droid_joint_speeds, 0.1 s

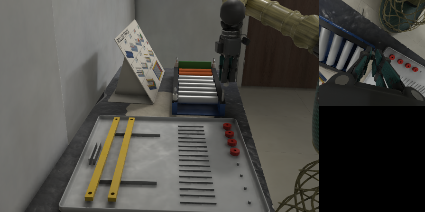R joints 114 63 83 141 -72 -90 -111, 457 -205 915, 0 0 -100, -16 99 0, 12. Torso joints 479. Base. Camera 720 989 1335, -1 -91 -41, -100 1 1

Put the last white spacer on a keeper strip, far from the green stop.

[-0.07, 0.02, -0.09, 0.00, -0.14, 0.06, -0.04, 1.00, 0.000, 0.000, 0.000, 0.00]
